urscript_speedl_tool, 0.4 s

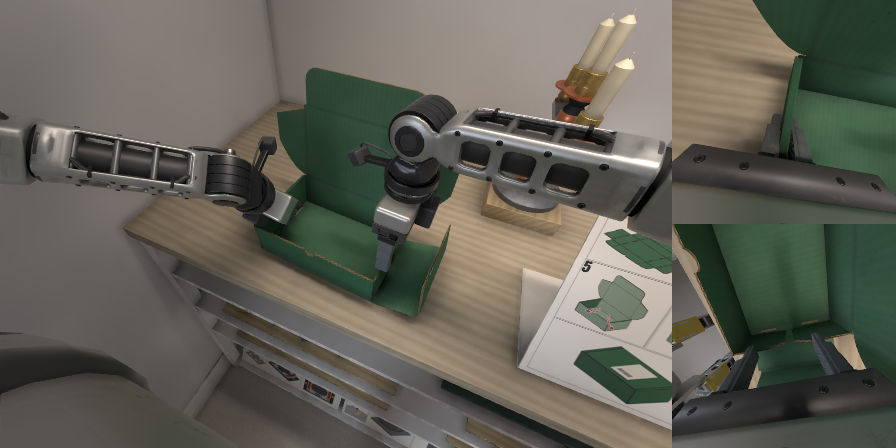R 93 393 311, -2 100 0, 48 1 88, 75. L -99 443 440, 24 81 53, 86 7 -50, 11. Base. Head 24 48. Camera 475, 0 74 67, 100 0 0

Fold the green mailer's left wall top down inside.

speedl(in_tool([0.000, 0.000, 0.000, 0.00, 0.00, 0.00]), a=5) # right
rq_move(80) # right
speedl(in_tool([0.004, -0.004, -0.006, -0.23, 0.00, -0.16]), a=5) # left
rq_move(255) # left
set_base([0.000, 0.000, 0.000])
set_head([0.00, 0.00])
